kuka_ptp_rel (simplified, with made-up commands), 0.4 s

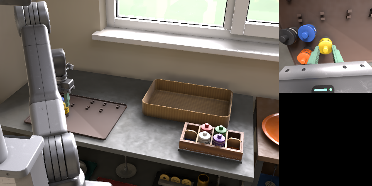R joints -25 58 69 0 53 35, 633 190 73, 0 0 -100, -19 -98 0, 34. Torso joints 479. Base. Camera -540 -289 858, 85 9 -51, 11 -99 0

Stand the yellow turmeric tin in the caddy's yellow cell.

PTP_REL {A1 -0.01, A2 -0.03, A3 0.00, A4 -0.03, A5 0.14, A6 0.02}
GRIP(0.4)
